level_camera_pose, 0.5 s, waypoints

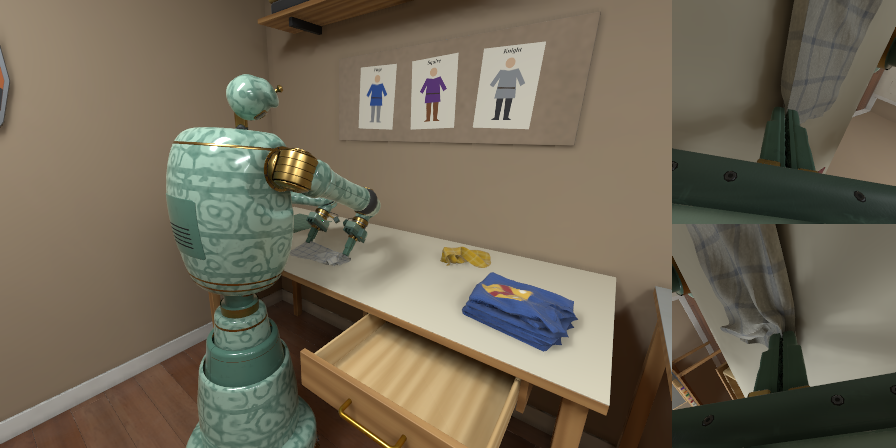R 39 493 1229, -42 77 -48, 51 64 57, 2. L -125 492 1374, -41 77 -50, -50 -64 -58, 2. Base. Camera 1320, 0 29 96, 100 1 0
R510623557458577452551564557002 L469623594459577450450436442002 B500500500

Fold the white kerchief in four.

R511624559458576451551564557003 L470624596459576450450435443000
